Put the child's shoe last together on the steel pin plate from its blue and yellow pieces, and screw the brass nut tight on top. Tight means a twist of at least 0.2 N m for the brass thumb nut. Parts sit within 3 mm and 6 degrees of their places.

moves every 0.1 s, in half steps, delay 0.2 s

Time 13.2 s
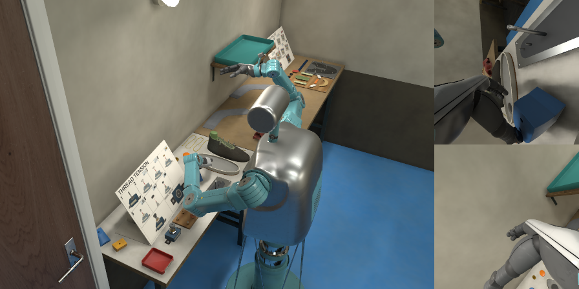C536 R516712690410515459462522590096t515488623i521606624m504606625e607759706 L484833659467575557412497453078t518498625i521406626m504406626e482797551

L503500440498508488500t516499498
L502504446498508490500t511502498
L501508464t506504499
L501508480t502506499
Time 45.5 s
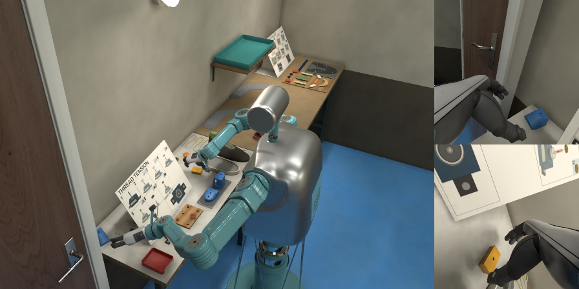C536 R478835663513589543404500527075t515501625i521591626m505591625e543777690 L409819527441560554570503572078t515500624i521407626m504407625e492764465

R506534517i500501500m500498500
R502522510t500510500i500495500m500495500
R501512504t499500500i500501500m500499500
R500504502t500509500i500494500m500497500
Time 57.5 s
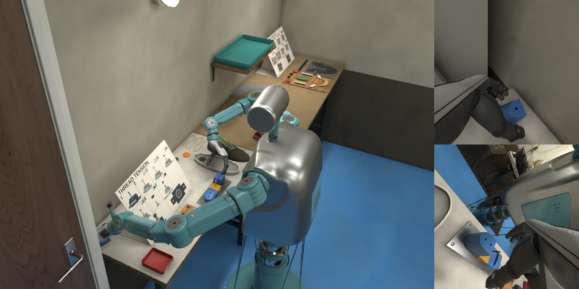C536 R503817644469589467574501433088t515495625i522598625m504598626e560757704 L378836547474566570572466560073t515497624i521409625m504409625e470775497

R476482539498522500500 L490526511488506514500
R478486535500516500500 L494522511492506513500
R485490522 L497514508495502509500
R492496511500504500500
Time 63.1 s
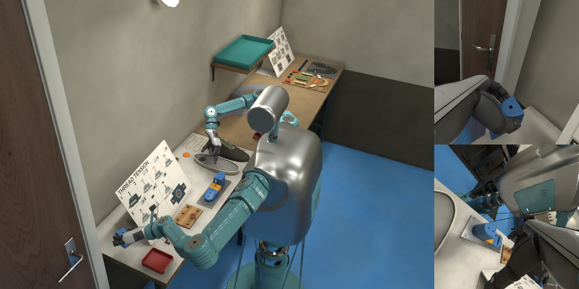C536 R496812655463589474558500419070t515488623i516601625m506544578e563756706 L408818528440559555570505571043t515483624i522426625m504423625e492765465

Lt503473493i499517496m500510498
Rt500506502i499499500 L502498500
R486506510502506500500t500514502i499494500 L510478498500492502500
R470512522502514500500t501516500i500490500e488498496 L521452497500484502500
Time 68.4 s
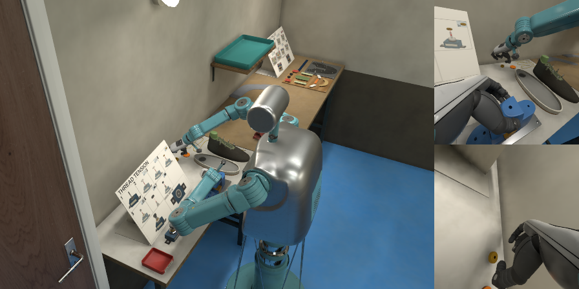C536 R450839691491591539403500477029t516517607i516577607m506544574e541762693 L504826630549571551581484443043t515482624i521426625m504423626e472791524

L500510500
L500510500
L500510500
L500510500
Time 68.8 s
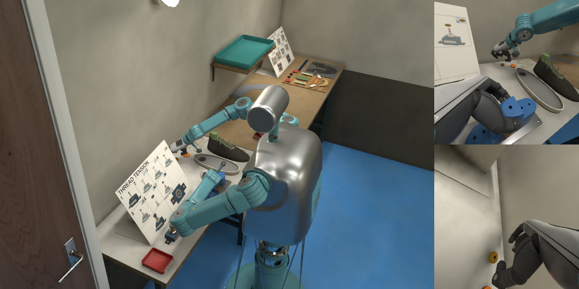C536 R450839691491591539403500477029t516517607i516577607m506544574e541762693 L504828630549571551581484443043t515482624i521426625m504423626e473793523

L500510500
L500512500
L500512500
L500510500
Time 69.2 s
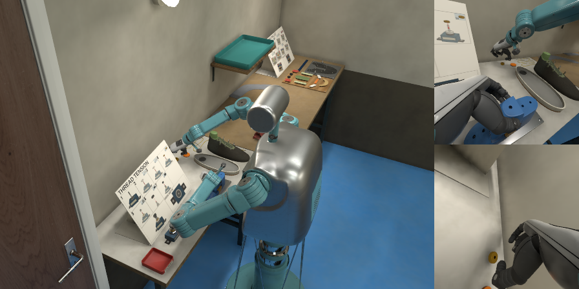C536 R450839691491591539403500477029t516517607i516577607m506544574e541762693 L504830630549571551581484443043t515482624i521426625m504423626e474794523

L500508500
L500510500
L500510500
L500510500
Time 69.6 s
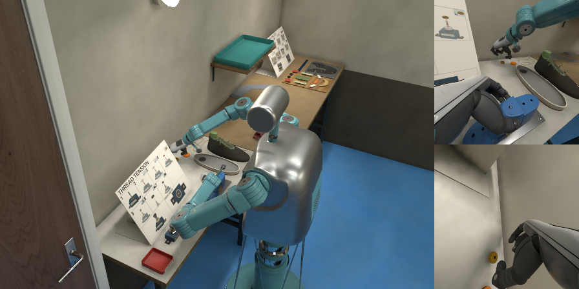C536 R450839691491591539403500477029t516517607i516577607m506544574e541762693 L504832630549571551581484443043t515482624i521426625m504423626e475795523

L500510500
L500510498
hold
L498504500
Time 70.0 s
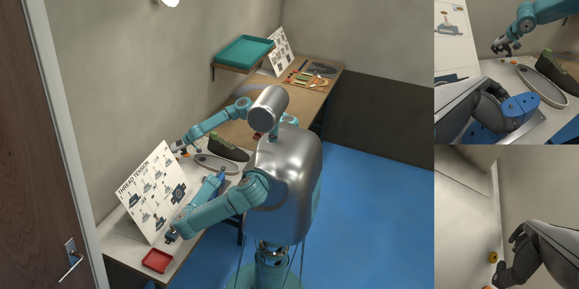C536 R450839691491591539403500477029t516517607i516577607m506544574e541762693 L504835630549570551581484443043t515482624i521426625m504423626e475796523

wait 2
R499514506500494500500t500502499i500499500 L500502500t502477495i499515497m500509498
R496528512500490500500 L500500500t501490499i500506499m500504499
R496534516500488500500t501507499i501494499m500500498 Lt500501500i500499500m500499500
R496534514502490500500t500502500i500499500m500499500 Lt500501500i500499500
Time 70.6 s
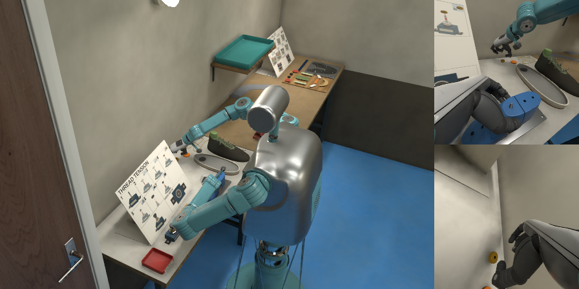C536 R450841692490591539403500474028t516518607i516577607m506544574e541763693 L504835630549571551581484443043t515483624i521426625m504423625e475796523

R498534514502494500500t500505499i500495499m500500499e490512488 Lt500501500i500498500m500498500
R498532514t500499501i500500501m500500501 L498498498t500501500i500498500m500498500
R497520510t500501500i500496500m500500499 L493486493t500504500i500496500m500495500
R499510504t500498501i500501501m500500501 L486468486t500509500i500491500m500491500
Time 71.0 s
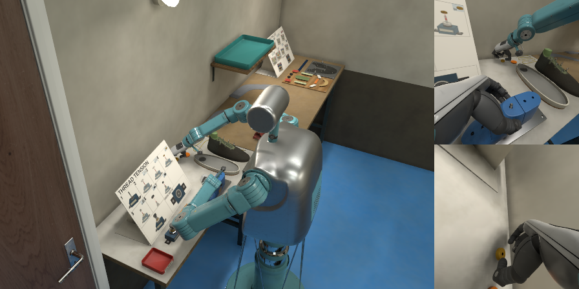C536 R449848695487591539405501468021t516522606i517573607m506544573e539766690 L504835630549571551581484443048t516485624i521424625m504421626e475796522

R500502502 L475446476t500513500i500486500m500487500
Rt500498500 L467432465t500515500i500484500m500485500e469444463
L459426453m500491500
L452430442t500505500
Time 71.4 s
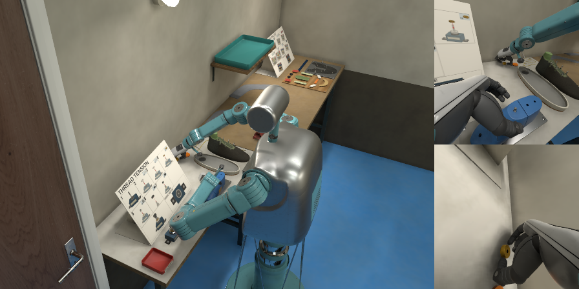C536 R449850696487591539405500468022t516521607i517573608m506544574e538767690 L500826626549571551581485443070t515496625i521412626m504410626e471789517

L447440433
L446450427
L445458425
L445464425e519438416
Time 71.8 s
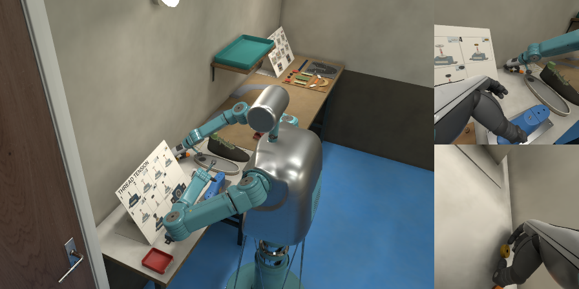C536 R449850696487591539405500468023t516520606i517573608m506544574e538767690 L489812613549571551581485443085t515503625i521404625m504404626e469775500

L453472436
L465478452
L478488472
L490494488
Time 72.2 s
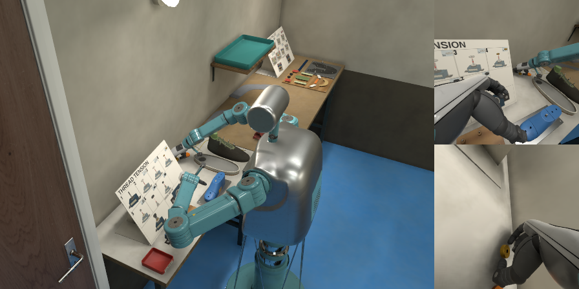C536 R449850696487591539405500468023t516520606i517573608m506544574e538767690 L480805599549571551581485443085t515503625i521404625m504404626e472766487

hold
hold
hold
R498502500t501505500i501495500
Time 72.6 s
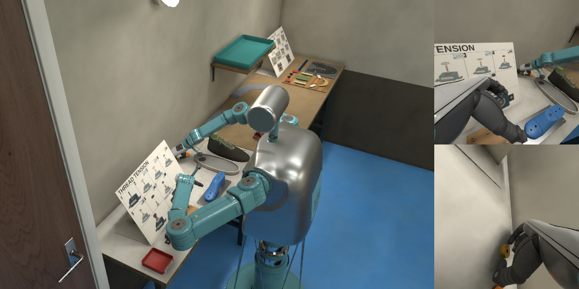C536 R449850696487591539405500468023t516520606i517573608m506544574e538767690 L477804595549571551581484443085t515503625i521404625m504404626e474764483

R498504500498500502500
Ri500495500
Rt500502500i500495500
Rt500502500i500495500
Rt500502500i501495500
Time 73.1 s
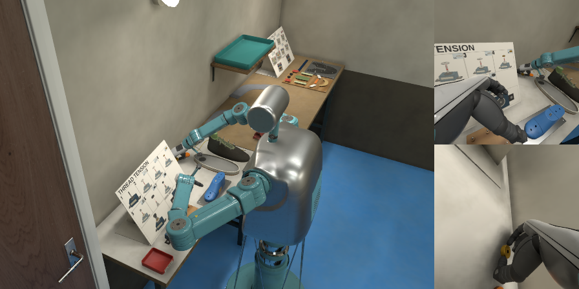C536 R448850696487591538405499468016t517525606i517568608m506544574e538768690 L477804595549571551581484443085t515503625i521404625m504404626e474764484

Rt501503500i501495500
R500496500t500500499i500498499
R502476500t500504498i500495497m500500498
R503452496500498500500t500508497i501492496m500500497
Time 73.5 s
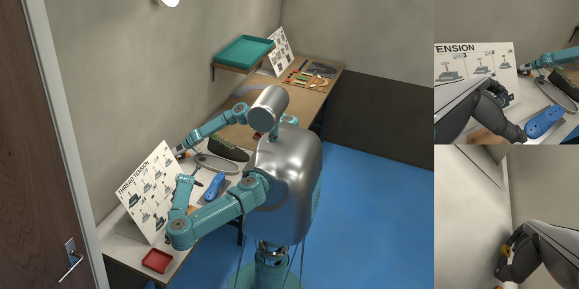C536 R448850696487591538405499468012t517527607i518564608m506544574e538768690 L477804595549571551581484443085t515503625i521404625m504404626e474764484

R512434486500484500500t501509497i502492496m500500497
R524430473500470500500t501510496i502489495m500500497
R529446470500462500500m500500497
R531466468500458498500m500500497
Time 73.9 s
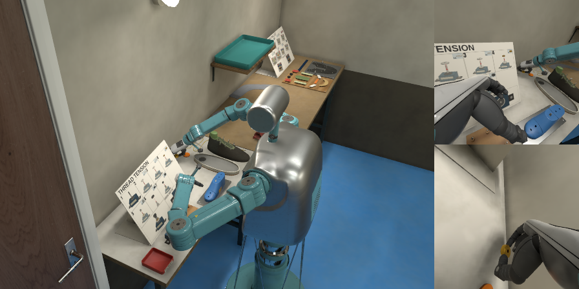C536 R450840693483591537408499461011t518528606i518563608m506544571e543759695 L477804595549570551581484443085t515503625i521404625m504404626e474764484

R531480468500458498500t500509496m500500497e530490519
R529486468500456500500
R531490468498456500500m500500497
R531490468498456500500
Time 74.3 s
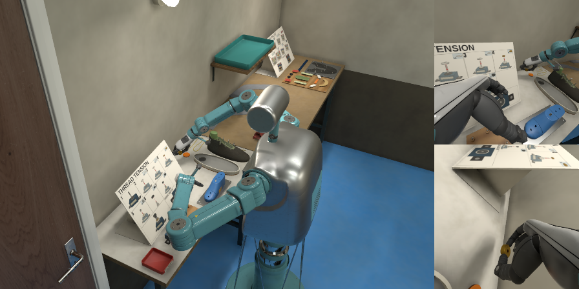C536 R456832687473591531424500435010t518528607i518564608m506544568e550755700 L477804595549570551581484443085t515503625i521404625m504404626e474764484

R529492466500456500500m500500497
R529494466500456500500
R529494468500456500500
R531494470500456500500m500501499
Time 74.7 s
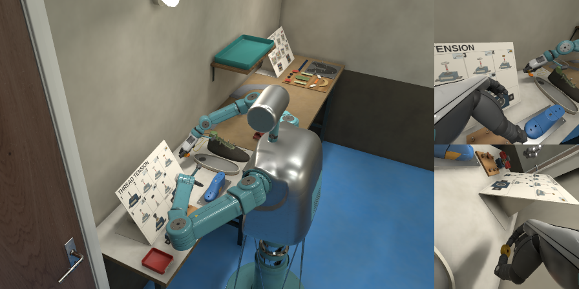C536 R463830679465591521449500414010t518529607i518564608m506544564e556761702 L477804595549571551581484443085t515503625i521404625m504404626e474764484

R529496468500456500500
R529494468500458500500e498504500
R529494468500458498500
R527494468500456498500
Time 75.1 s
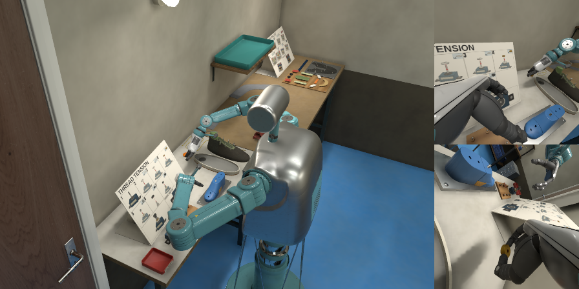C536 R469829672460591508479500402011t518529607i518564608m506545563e557764702 L477804595549571551581484443085t515503625i521404625m504404626e474764484

R527494468500456500500
R527494468500458500500
R529494468500458500500
R527494468500458500500e483496493
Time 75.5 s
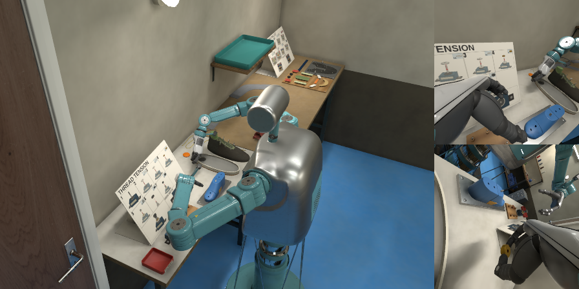C536 R475828664459591495511500401011t518529607i518564608m506545563e556765701 L477804595549571551581484443085t515503625i521404625m504404626e474764484

R527494468500456498500
R527494468500456498500
R527494470500458500500
R527494468500458500500
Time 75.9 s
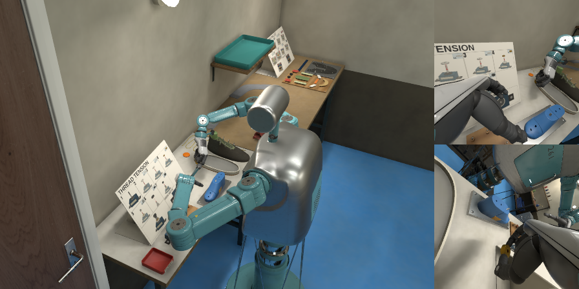C536 R481826657463591483542500409011t518529607i518564608m506545563e552765700 L477804595549571551581484443085t515503625i521404625m504404626e474764484

R525494467500458500500
R525494467500456498500e470492483
R527492468500456498500
R527492468500458500500
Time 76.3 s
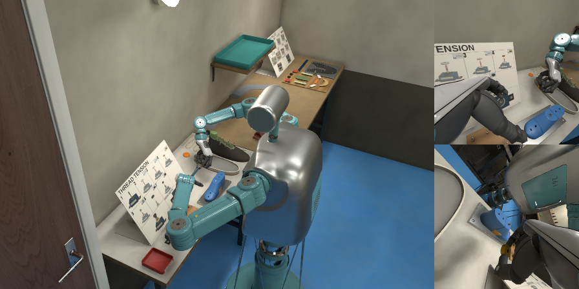C536 R487825650470591472568500427011t518529607i518564608m506545563e547764697 L477804595549571551581484443085t515503625i521404625m504404626e474764484

R527494466500458500500
R525494465500458500500
R530494460500458500500
R535496453502460500500e474494482
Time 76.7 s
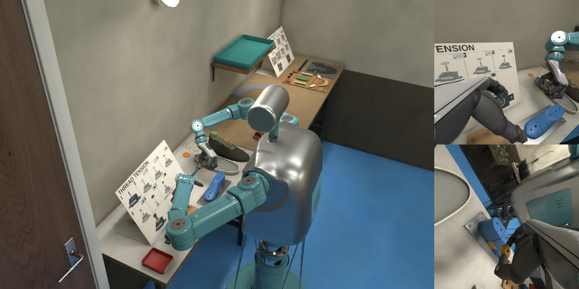C536 R494823642480591464588500453011t518529607i518564608m506545563e542764694 L477804595549571551581484443085t515503625i521404625m504404626e474764484

R543508446502470498500e482498487
R542520448500482498500e491510491
R527522468e497512495
R510514489 L500500500
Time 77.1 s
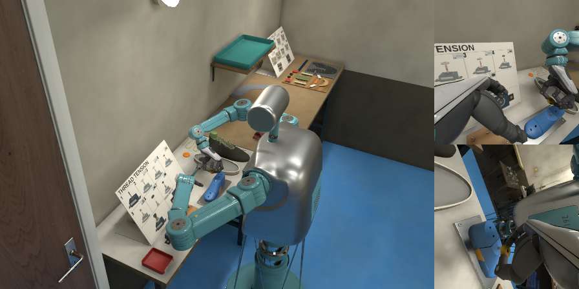C536 R503824632490592461597500477011t518529607i518564608m506545563e538765691 L477804595549571551581484443085t515503625i521404625m504404626e474764484

R500508498
R500504500
R500502500
hold
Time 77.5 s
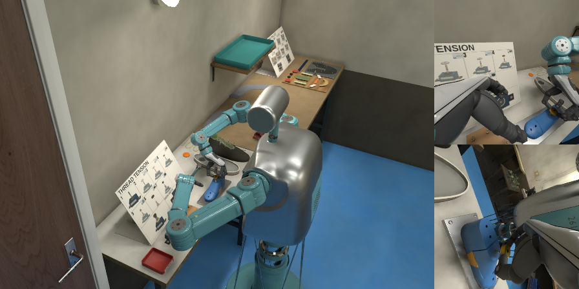C536 R505827629491591460598500478011t518529607i518564608m506545563e538766690 L477804595549571551581484443085t515503625i521404625m504404626e474764484

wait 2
R500502500
R500506500
R500510500
R500510500
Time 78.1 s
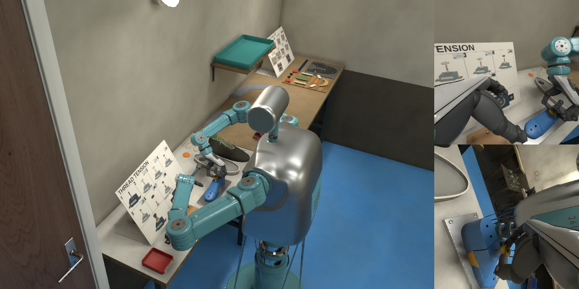C536 R505827629491591460598500478011t518529607i518564608m506545563e538766690 L477804595549571551581484443085t515503625i521404625m504404626e474764483

R500510500
R500512500
R500512500
R500510500
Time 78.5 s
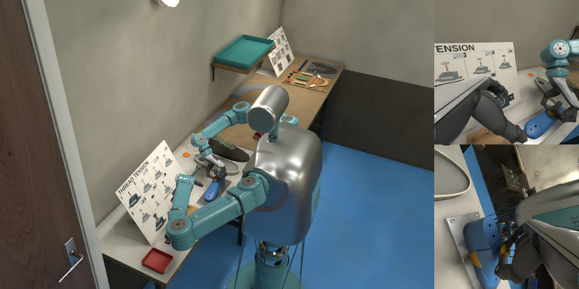C536 R505830629491591460598500478011t518529607i518564608m506545563e538767690 L477804595549571551581484443085t515503625i521404625m504404626e474764484

hold
R500500500
hold
hold
hold
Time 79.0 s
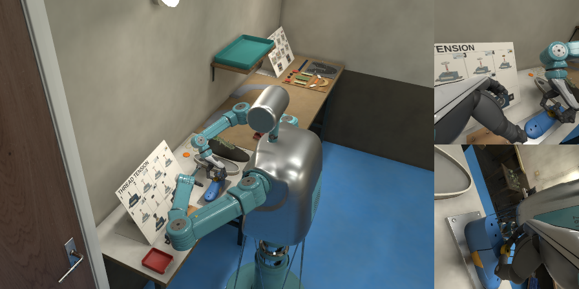C536 R505831629491591460598500478011t518528607i518564608m506545563e538768690 L477804595549571551581484443085t515503625i521404625m504404626e474764484

hold
Rt500505498i501493498
Rt500501500i500499500
Rt500499500i500501500
Rt500498500i500502500
Rt500497500i500502499
Rt500497500i500502499
Rt499497500i499502500
Rt499500500i499502500m500499504
R500500500504500499500i500502500m500500506
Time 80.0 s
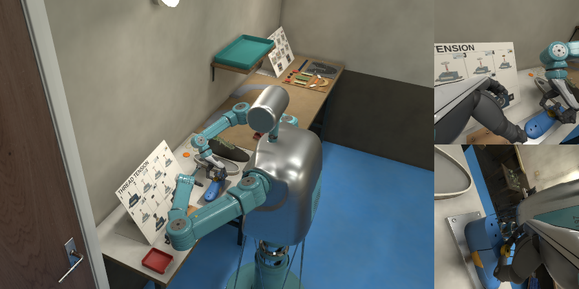C536 R505831629491591460598500478016t518525607i517567608m506545563e538768690 L477804595549571551581484443085t515503625i521404625m504404626e474764484

R500500500512500498500m500500506
R500498500521500495500m500500506
R498498498529500494500m500499505
R498500498533500493500
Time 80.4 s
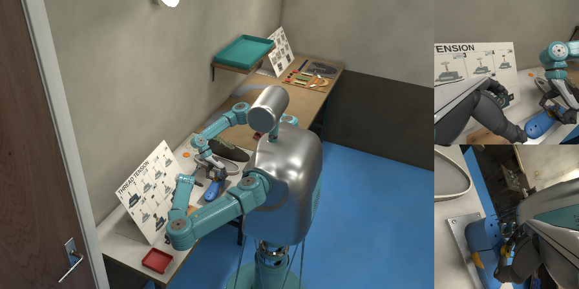C536 R505831629492593464598500478017t517525607i517569608m506544568e537767689 L477804595549571551581484443085t515503625i521404625m504404626e474764484

R498500498534500491500m500500502
R500500498531500493500e467480467
R500500498525500494500
R500500500517500496500
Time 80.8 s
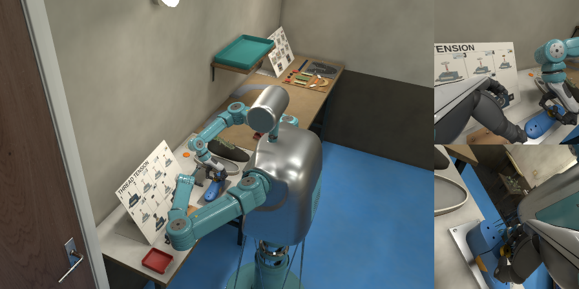C536 R505831629498599489598500478016t517525607i517569608m506543574e529763681 L477804595549571551581484443085t515503625i521404625m504404626e474764484

hold
hold
hold
R500500498500502500500t500502500i500498500
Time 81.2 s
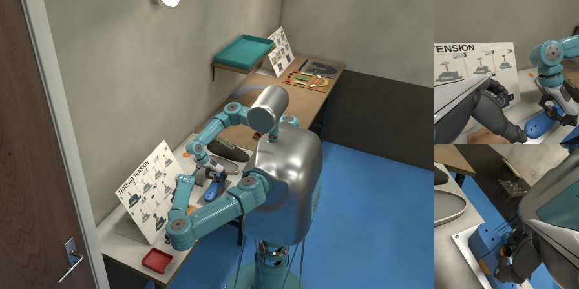C536 R505831630500600500598500478016t517525607i517569608m506544574e527762679 L477804595549571551581484443085t515503625i521404625m504404626e474764484

R500500498500506500500t501505499i501495500
R500500500500508500500
R500500500500510498500t500499500i500495500
R500500500500514498500t500499499i500499499
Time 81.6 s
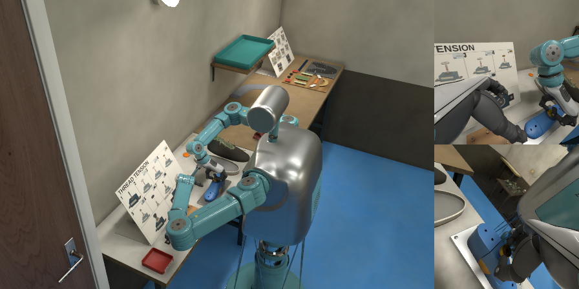C536 R505831630499600500597500475012t517527607i518566608m506544574e527762679 L477804595549571551581484443085t515503625i521404625m504404626e474764484

R500500500500524500500t500503498i500496498m500500498
R500500500500556502500t501508497i501494497m500500497e529498535
R498498502500588500500t501508497i501493497m500500497
R500498502500604500500t501509497i501492497m500500497
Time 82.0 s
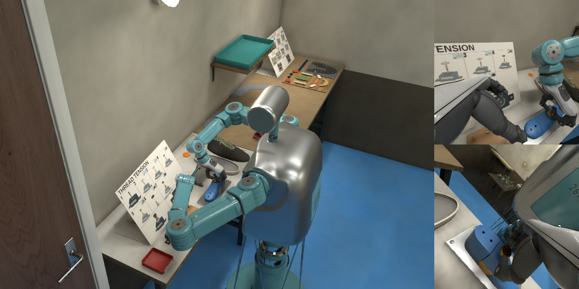C536 R505831630500600500592500460012t517527606i518564607m506544573e528762681 L477804595549571551581484443085t515503625i521404625m504404626e474764484

R500500502500608500500m500500497e573496564
R500500502498606500500m500500497
R500500502498604500500m500500497
R500500502500596502500e565476540
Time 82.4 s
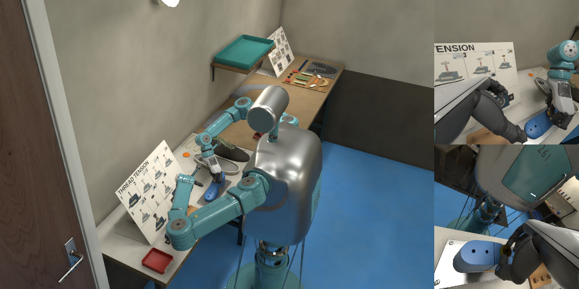C536 R504831630500600501539501408011t517528606i518564608m506544569e541762693 L477804595549570551581484443085t515503625i521404625m504404626e474764483

R502500502500588502500i502491496m500500497
R502500502500582500500
R502500500498574500500m500500497e532494515
R502500498498568500500
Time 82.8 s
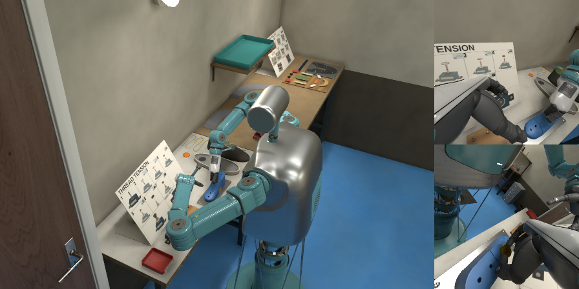C536 R504831630500600501471501404011t517529606i518565608m506544565e554758702 L477804595549570551581484443085t515503625i521404625m504404626e474764483

R504500499500570500500
R504500499500580500500m500501499
R502500498500588500500
R502500498500596502500
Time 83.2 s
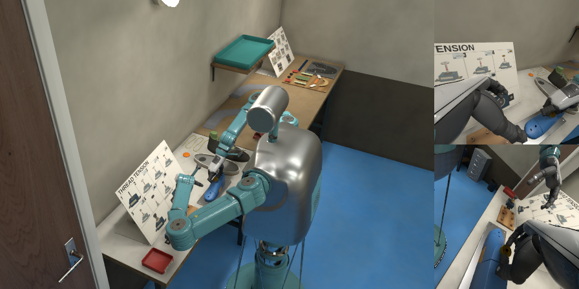C536 R504831631501600500421501439011t516529606i518565608m507544563e561763704 L477804595549570551581484443085t515503625i521404625m504404626e474764483

R502500498500602502500
R502500498500606502500e441568451
R500500498500604500500
R500498498502568500500
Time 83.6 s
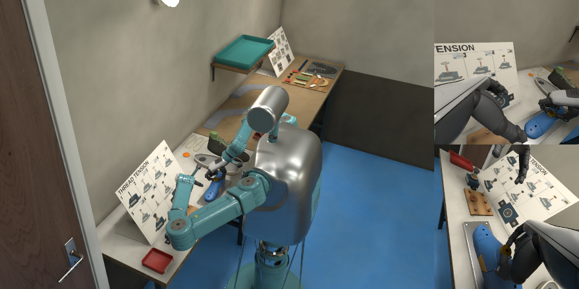C536 R505831631500600499400500508011t517529606i518565608m506545563e556777698 L477804595549571551581484443085t515503625i521404625m504404626e474764484

R500498498502526500500
R500498498502506500500
hold
hold
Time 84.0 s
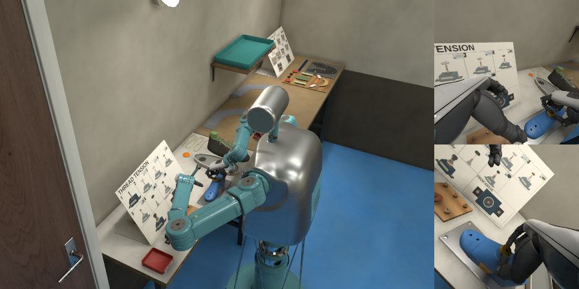C536 R505831631500600499407500538011t517529606i518565608m506545563e550783692 L477804595549571551581484443085t515503625i521404625m504404626e474764484

R498498498500496500500t502506497i501492496
R498498498500492500500t500502499i500497499
R498498498500486500500t500499500i500501500
R498500498500476500500
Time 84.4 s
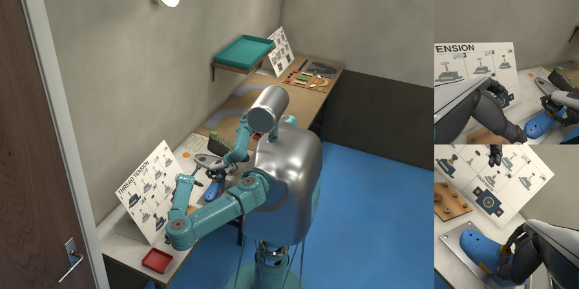C536 R505831631500600500407500536011t517529607i518565608m506545563e550783692 L477804595549571551581484443085t515503625i521404625m504404626e474764484

R498500500500444500500t500498500i500502500e535460536
R498500500500412500500t500497500i500502500
R500500502500396500500i500502500
R500500502500394500500e541428535
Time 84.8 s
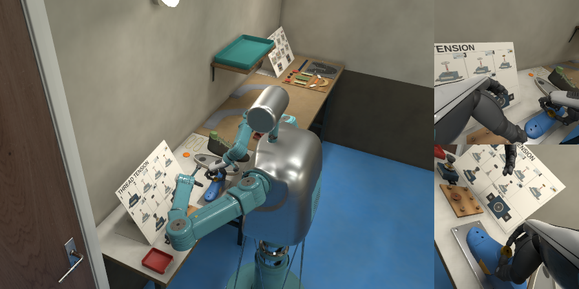C536 R505831630500600500400500506014t517527607i518566608m506545563e554779696 L477804595549570551581484443085t515503625i521404625m504404626e474764483

R498500500498404500500t500500499m500499503
R498498498498416500500t500501500m500499506e489430508
R500500500498422500500m500500507
R498500502498430500500i499500499m500500506
